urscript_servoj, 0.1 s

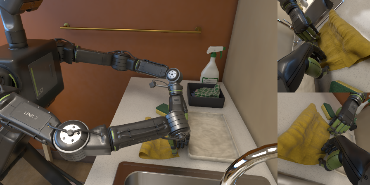R joints 72 17 -62 46 93 -71 -67, 628 -84 925, 10 0 -99, 10 100 1, 25, tips 16 31 122, 21 71 125, 4 72 124, -13 70 122, -28 72 109. L joints 78 17 -78 44 108 -65 -70, 630 74 924, 11 -1 -99, -7 100 -1, 26, tips 16 -30 122, 21 -69 124, 4 -73 124, -12 -70 121, -27 -72 109. Torso joints 442. Base. Camera 568 -702 1483, -12 88 -46, 99 13 0
servoj([1.2565, 0.2919, -1.0857, 0.8041, 1.6289, -1.2364, -1.1640]) # right
rq_move(188) # right
set_thumb([0.016, 0.031, 0.122]) # right
set_index([0.021, 0.071, 0.125]) # right
set_middle([0.004, 0.072, 0.124]) # right
set_ring([-0.013, 0.070, 0.122]) # right
set_little([-0.028, 0.072, 0.109]) # right
servoj([1.3555, 0.2972, -1.3577, 0.7762, 1.8827, -1.1357, -1.2181]) # left
rq_move(185) # left
set_thumb([0.016, -0.030, 0.122]) # left
set_index([0.021, -0.069, 0.124]) # left
set_middle([0.004, -0.073, 0.124]) # left
set_ring([-0.012, -0.070, 0.121]) # left
set_little([-0.027, -0.072, 0.109]) # left
set_torso([0.442])
set_base([0.000, 0.000, 0.0000])

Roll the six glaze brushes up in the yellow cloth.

servoj([1.2514, 0.2910, -1.0857, 0.8029, 1.6269, -1.2334, -1.1655]) # right
rq_move(242) # right
set_thumb([0.017, 0.045, 0.118]) # right
set_index([0.021, 0.061, 0.123]) # right
set_middle([0.004, 0.067, 0.123]) # right
set_ring([-0.013, 0.067, 0.122]) # right
set_little([-0.028, 0.069, 0.109]) # right
servoj([1.3519, 0.2954, -1.3643, 0.7791, 1.8741, -1.1314, -1.2117]) # left
rq_move(243) # left
set_thumb([0.017, -0.044, 0.118]) # left
set_index([0.021, -0.059, 0.123]) # left
set_middle([0.004, -0.067, 0.124]) # left
set_ring([-0.012, -0.067, 0.121]) # left
set_little([-0.027, -0.069, 0.109]) # left
set_base([0.000, 0.000, 0.0001])
